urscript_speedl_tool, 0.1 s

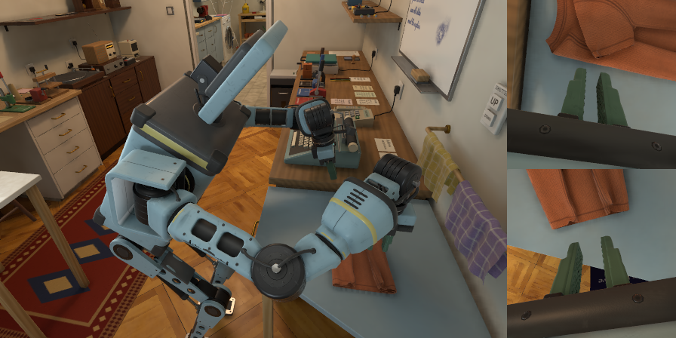R 282 554 496, 1 100 1, 98 -1 -20, 23. L 243 549 799, 31 95 -7, -21 0 -98, 14. Base. Camera 1459, -2 55 84, 100 4 0

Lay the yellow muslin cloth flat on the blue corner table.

speedl(in_tool([0.008, 0.015, -0.003, -0.32, 0.24, 0.06]), a=5) # right
rq_move(202) # right
speedl(in_tool([0.056, -0.013, -0.032, 0.00, 0.27, 0.31]), a=5) # left
rq_move(222) # left
set_base([0.000, 0.000, 0.00])
